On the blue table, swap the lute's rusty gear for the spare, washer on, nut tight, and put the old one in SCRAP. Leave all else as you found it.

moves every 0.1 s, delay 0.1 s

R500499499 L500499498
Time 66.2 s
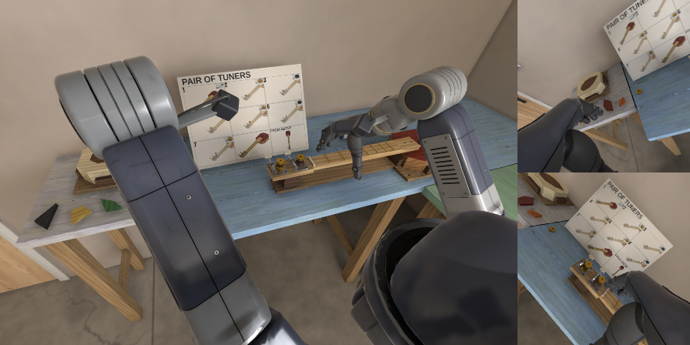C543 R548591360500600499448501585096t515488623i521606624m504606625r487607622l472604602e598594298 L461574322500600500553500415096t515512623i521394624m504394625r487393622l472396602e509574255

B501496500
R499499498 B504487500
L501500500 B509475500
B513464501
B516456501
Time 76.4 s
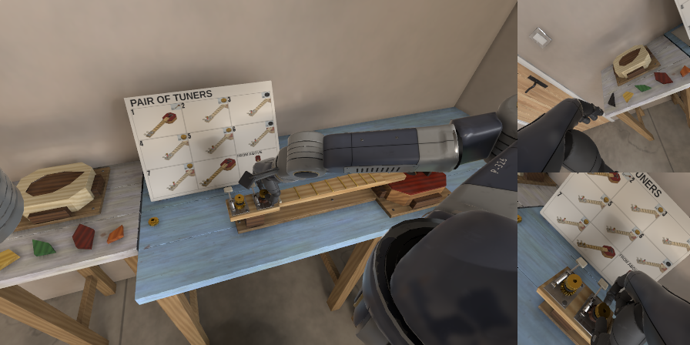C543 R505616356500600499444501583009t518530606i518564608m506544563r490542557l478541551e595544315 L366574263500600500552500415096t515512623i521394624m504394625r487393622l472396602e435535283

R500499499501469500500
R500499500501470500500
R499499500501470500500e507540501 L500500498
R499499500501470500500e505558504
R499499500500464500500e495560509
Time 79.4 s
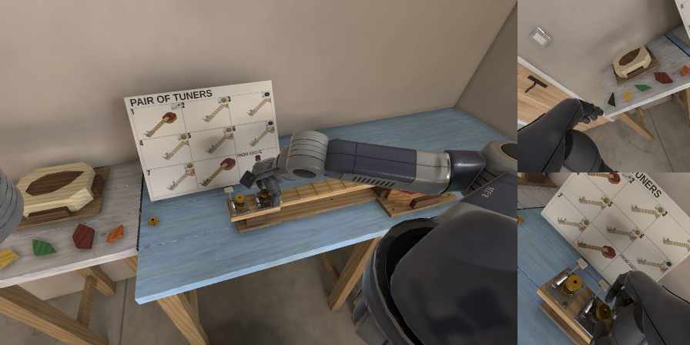C543 R505616355499600499471500596017t517524606i517570607m506543574r490540566l479539560e590568322 L366574263500600500552500415096t515512623i521394624m504394625r487393622l472396602e435535283

R500500498500554499500e445499541
R500501497499551499500i500495500e446479535
R500500498499546498500t500498500i501495500e451465528
R500499498499535498500t500499499i500498499r500501499e463469517
R500499498500522499500t501503498i501497498m500500498r500500497l500500498e477480508
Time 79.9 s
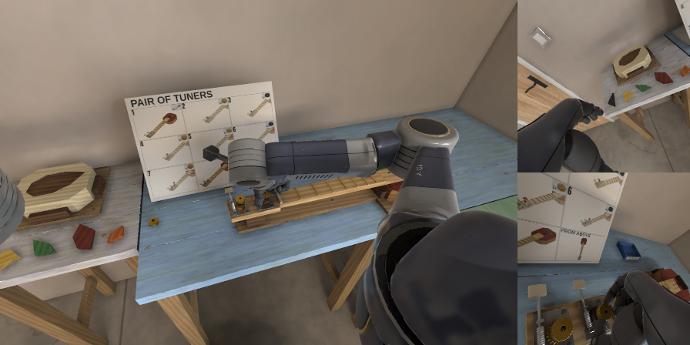C543 R505616355499600501560500580012t517526607i518564608m506543574r490540566l479539560e565558338 L366574263500600500552500415096t515512623i521394624m504394625r487393622l472396602e436535283

R501499498500507499500t501506498i501495497m500500497l501500497 Le500501501
R501498499499494499500m500500497r500500497
R501499499499479500500t501507498i501493498m500500497r500500497l501501497
R501499499500465500500m500500497r500500497e530491487
R501499500500455500500m500500497r500500497l500500498
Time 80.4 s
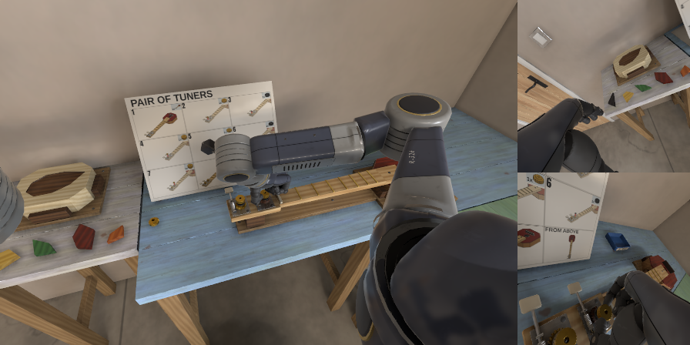C543 R506616355500600500552500586009t518529606i518563608m506543570r490540562l479540556e571553336 L366574263500600500552500415096t515512623i521394624m504394625r487393622l472396602e436535283

R501500501500449500500t499506497i501493497m500500497r500500497l500500498e551489469
R501499501501449500500m500500497l500500498
R501499501501452500500m500500497r500501498l500501498e542496464
R501500501500456501500
R501500501501461501500m500501498r500501498l500501498
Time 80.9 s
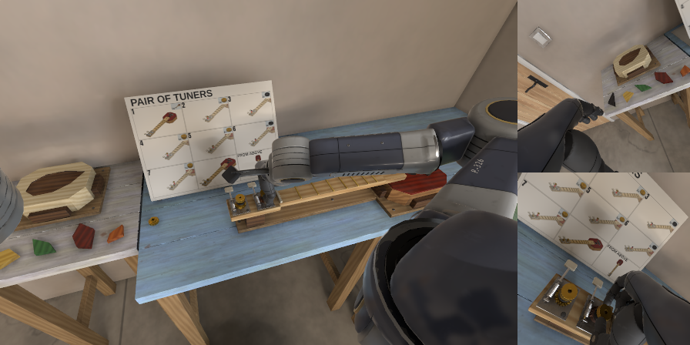C543 R505616355501600499463501593009t518529607i518563608m506543565r490540558l479540553e593549318 L366574263500600500552500415096t515512623i521394624m504394625r487393622l472396602e435535283

R501499501501465501500
R501499501501467500500
R501499502501468500500m500501499r499502499
R501499502500469501500
R500499501500468501500
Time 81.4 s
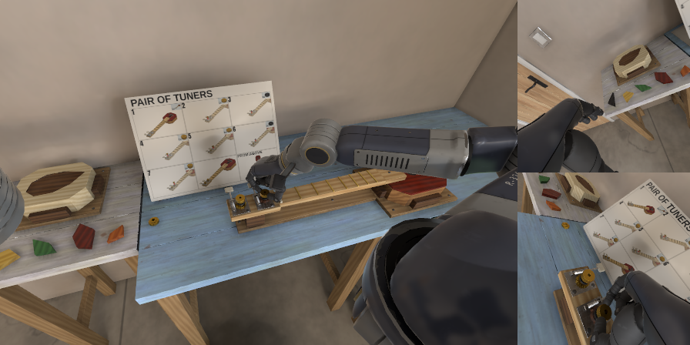C543 R505616356501600500414501551010t519529606i518563608m506545563r490542556l478541551e599552313 L366574263500600500552500415096t515512623i521394624m504394625r487393622l472396602e435536283

R500499501500463500500
R500499500500457500500
R499500500500453500500
R499500499500449500500e469515530
R499500499500447500500
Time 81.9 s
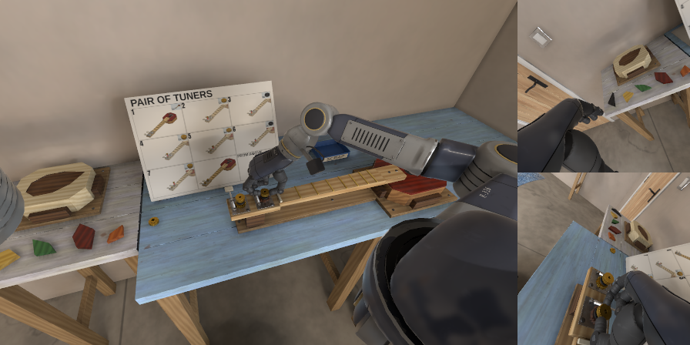C543 R505616356501600501403501475010t518530606i518564608m506545563r490543556l478541551e589567323 L366574263500600500552500415096t515512623i521394624m504394625r487393622l472396602e435536283

R499500499500447500500e457500533
R499500498499454500500t499503498i501495498
R499500498499467500500t500501500i500499500
R499500498500480500500t500499500i500501500e481496511
R499499498500491500500t500497500i500503500
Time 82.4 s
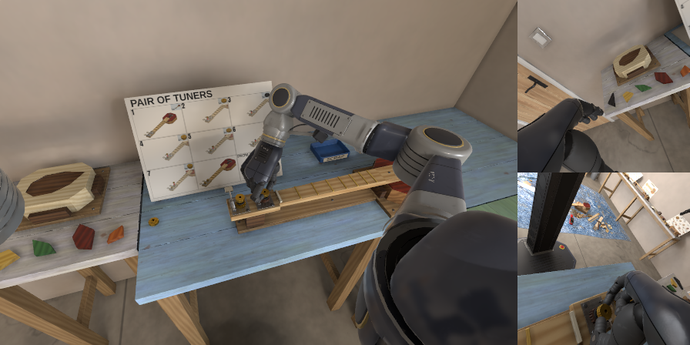C543 R504616356499600500451500413010t519529606i518564608m506545563r490543556l478541551e574566334 L366574263500600500552500415096t515512623i521394624m504394625r487393622l472396602e435536283

Rt499496500i500504500
Rt498495501i499505500m500499502r500499501l500499501
Rt498496500m500499505r500497503l501498503
Rt499498500m500500506r500498506l501498505
R500500499500503500500m500500506
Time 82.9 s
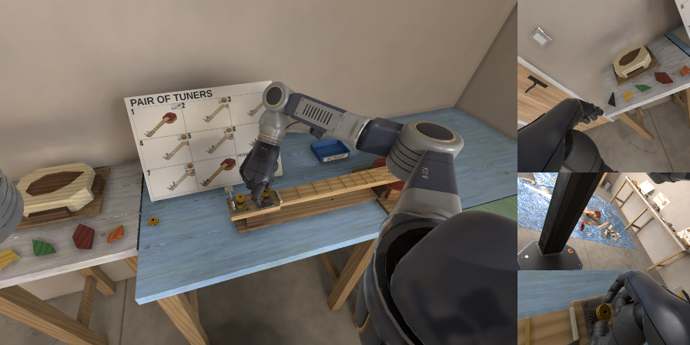C543 R504616355500600500455500411019t517523607i517570608m506544566r490540558l478540553e573565335 L366574263500600500552500415096t515512623i521394624m504394625r487393622l472396602e435535283

R500500499500510500500t500501500m500500506
R500499499500521500500m500499505r500500502l500500502
R501499500500535500500r500500502e528502483
R502499500500546500500r500500502l500500502
R502499500500552500500r500500502e538499470
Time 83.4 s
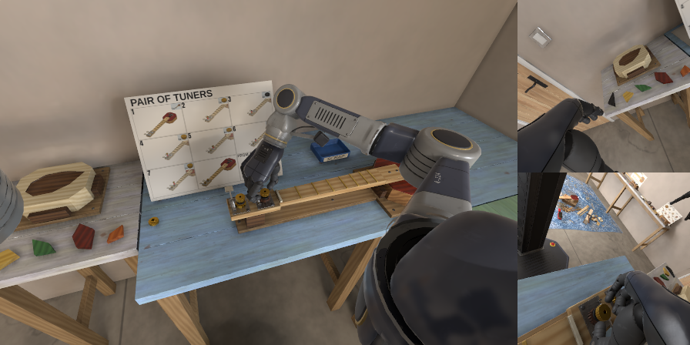C543 R504616356500600500422500437018t517524607i517570608m506543574r490540563l478539557e585566327 L366574263500600500552500415096t515512623i521394624m504394625r487393622l472396602e435535283

R501499500500553501500r500500502l501500502
R500499499501550501500r500500502e529482472
R500499499501547501500e519464479
R500499498500540501500
R501499498500534501500
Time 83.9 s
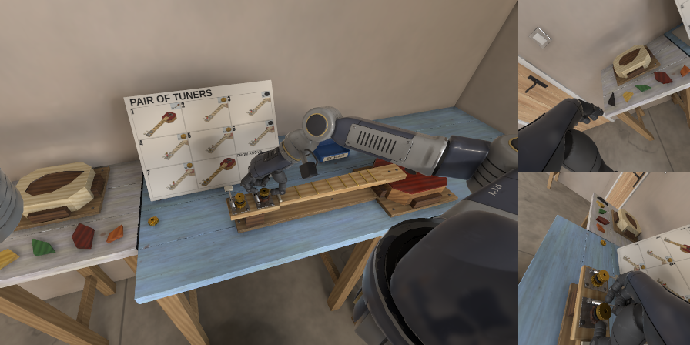C543 R505616356500600500404500527018t517524607i517570608m506543574r490540566l479539560e598554314 L366574263500600500552500415096t515512623i521394624m504394625r487393622l472396602e435535283

R501499498500531500500
R500499497500531500500e496484502
R499500497500532500500e498511507
R500499498500533501500e495529511
R501499499500535500500e490534517
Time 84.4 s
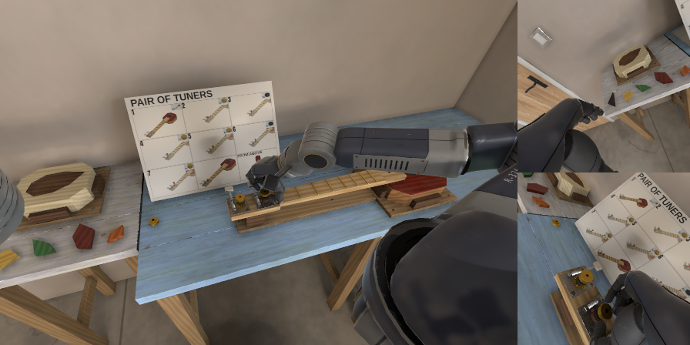C543 R505616356500600500436500577018t517524607i517570608m506543574r490540566l479539560e597552315 L366574263500600500552500415096t515512623i521394624m504394625r487393622l472396602e435536283

R501499499500541500500
R500499499500546500500t500503500i500496500
R499500499500550500500t501505500i501494500e451506540
R500500498499553499500e445504539
R500500497499550499500i501494500e445490531
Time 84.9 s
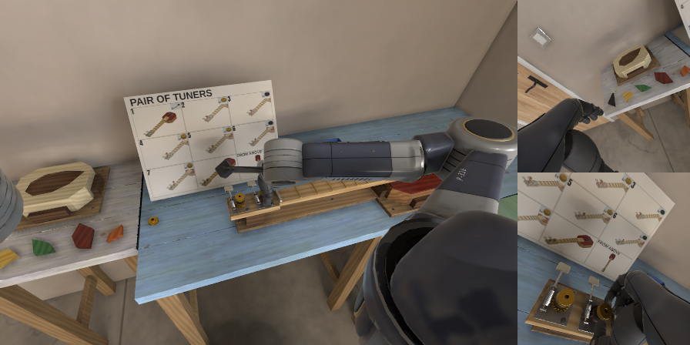C543 R505616356498600500516500599012t517527607i517566608m506543574r490540566l479539560e577560333 L366574263500600500552500415096t515512623i521394624m504394625r487393622l472396602e435535283

R500500497499544498500i500499500e451473522
R500499497499532498500t500499500i500499499e464474513
R500499497500519499500t499500499i500497498r500500499l500500499e478481506
R501499498500505500500t500503498i501494497m500500497r500500497l500500498e491481500
R501499499500491500500t500503498l501500497e503484496
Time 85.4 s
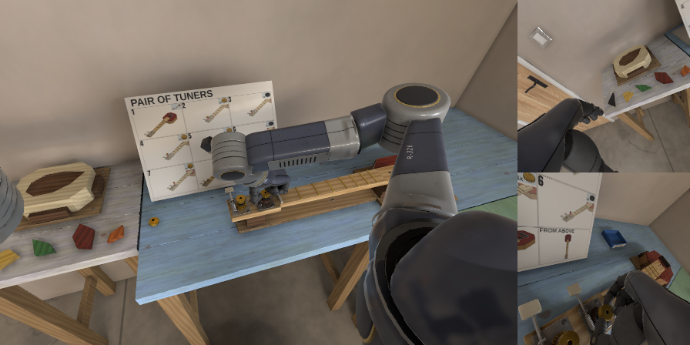C543 R505616355500600500570500572010t517528606i518564608m506543574r490540566l479539559e562548338 L366574263500600500552500415096t515512623i521394624m504394625r487393622l472396602e436536283

R501499499500476500500t500503499i501495499m500500497r500500497
R501499500500463500500m500500497r500500497l501501497e534503487
R501499501500453500500i501495498m500500497r500500497e548514479
R501499501501448500500t500504498i501494497m500500497r500500497l500500498
R501499501501450500500t499505498m500500497r500501497l500500498
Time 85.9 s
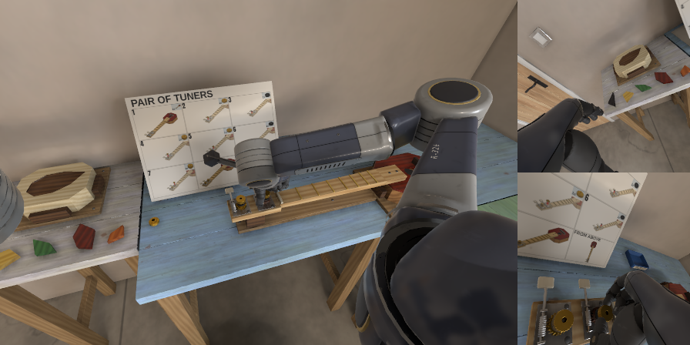C543 R505616355500600499514501599009t518529607i518563608m506543568r490540561l479540555e582548329 L366574263500600500552500415096t515512623i521394624m504394625r487393622l472396602e435535283

R501499501501453500500i501493497m500500497l500500498e540497465
R501499501501457501500t498506497m500500497r500501498l500501498
R501499501500463501500r500501498
R501499502500467501500m500501498l500501499
R501499502501468501500i501492496r500501499l500501499
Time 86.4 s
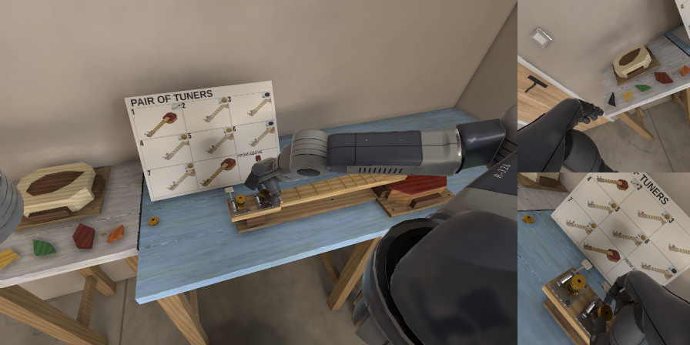C542 R505616355501600499437501578009t519529607i518563608m507544564r490541557l479540552e596546315 L366574263500600500552500415096t515512623i521394624m504394625r487393622l472396602e435535283

R501499502501469501500t499506497i502491496m500501499r500501499
R501498502501469500500
R500498502500469500500
R500498501500464501500
R500499500500457501500
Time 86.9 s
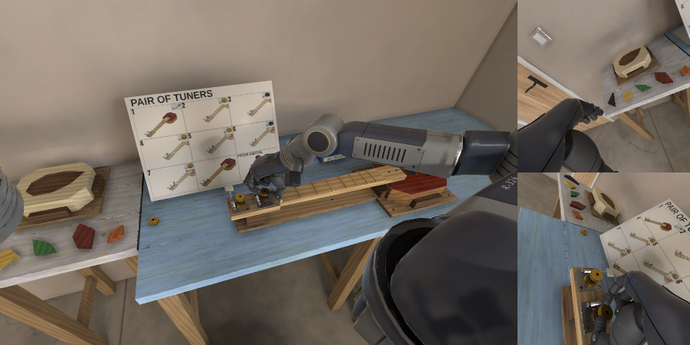C543 R505616356501600500404501528008t519530606i519562608m506545563r490542556l478541551e597559315 L366574263500600500552500415096t515512623i521394624m504394625r487393622l472396602e435535283

R500499500500453500500
R499499499500449500500e469515530
R499499499500446500500
R498499499500447500500e457500533
R498499498499454500500t499503499i500495498
